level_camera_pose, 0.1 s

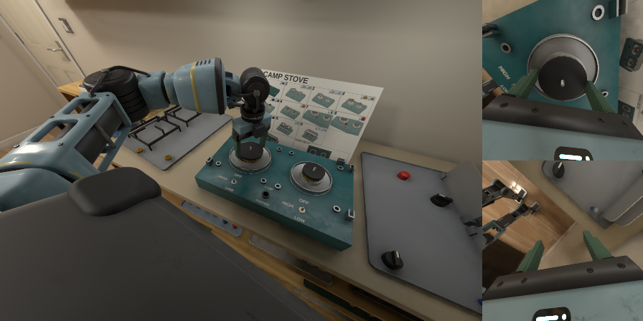R 424 254 -37, -1 100 0, 89 1 45, 76. L 32 367 411, 0 100 0, 84 0 54, 91. Base. Head 34 46. Camera 473, 0 72 70, 100 0 0
R606564241499600500589501545076 L508592353500600500584500554091 B500500500 E500500

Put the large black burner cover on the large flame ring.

R606563241 L508592353500600500584500554101
